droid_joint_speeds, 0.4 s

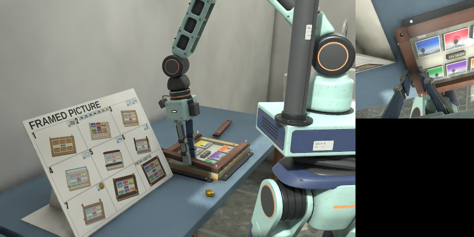R joints -66 40 1 117 4 33 10, 167 345 56, -12 -15 -98, 80 -60 0, 23. Torso joints 414. Base. Camera -940 535 516, 95 -13 -29, -13 -99 2

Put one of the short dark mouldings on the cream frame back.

[0.01, 0.01, 0.01, -0.02, 0.01, 0.03, 0.00, 0.91, 0.001, 0.000, 0.000, 0.000]
